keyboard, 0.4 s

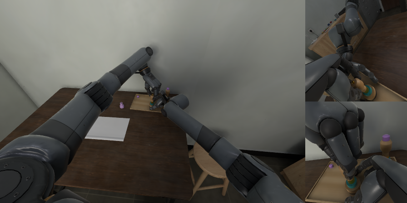R 5 529 568, -73 67 12, 27 12 96, 33, tips 17 13 124, 27 82 125, 6 43 72, -13 40 64. L -2 462 572, 0 100 -1, -80 1 59, 7, tips 12 -30 122, 25 -63 125, 6 -45 63, -14 -43 56. Base. Head 21 41. Camera 553, 0 66 75, 100 0 0

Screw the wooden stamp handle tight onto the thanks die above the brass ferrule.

R> index 0 -1 0 middle 0 0 1 L> x7 thumb 2 0 1
